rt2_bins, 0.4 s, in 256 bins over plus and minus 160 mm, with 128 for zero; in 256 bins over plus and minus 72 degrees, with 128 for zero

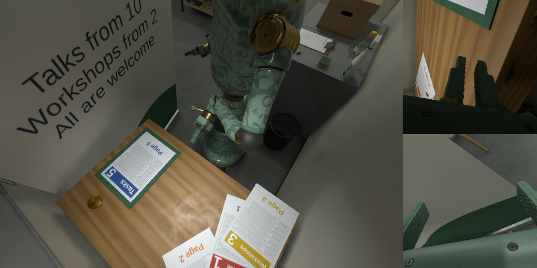R 161 -410 35, 79 -41 -45, -61 -59 -53, 110. L 328 265 75, 69 48 -54, -44 -31 -84, 13. Base. Camera 419 675 861, -15 -48 -87, -96 29 1

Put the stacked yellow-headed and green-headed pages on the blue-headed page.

0 128 128 128 128 128 128 0 77 179 122 133 121 127 226 128 128 128
